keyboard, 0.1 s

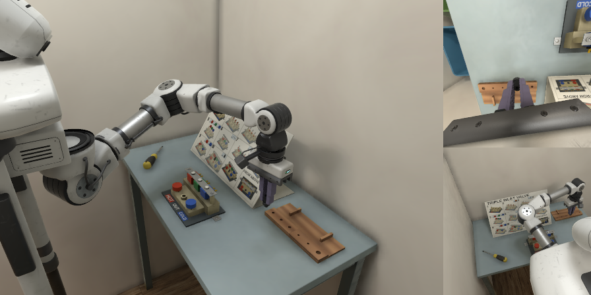R 125 512 687, 1 100 0, -66 1 75, 12. Base. Camera 646, 1 47 88, 100 -1 0

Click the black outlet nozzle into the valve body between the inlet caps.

> a21 w12 e1 x5
